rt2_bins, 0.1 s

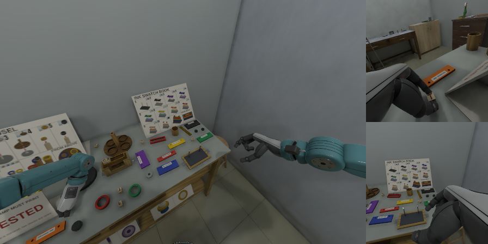R 408 -235 249, 0 67 -74, 100 0 -1, 34, tips 15 13 125, 15 80 125, 6 44 74. L 288 501 23, -14 48 -87, 96 29 0, 9, tips 15 -28 125, 16 -60 125, 6 -44 71. Base. Camera 122 -2 654, 76 -2 -65, -2 -100 0

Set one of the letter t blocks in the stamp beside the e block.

0 128 128 128 128 128 128 164 128 128 128 128 128 128 128 128 128 128 128 130 128 128 128 255 128 128 128 128 129 128 128 128 127 128 128 128
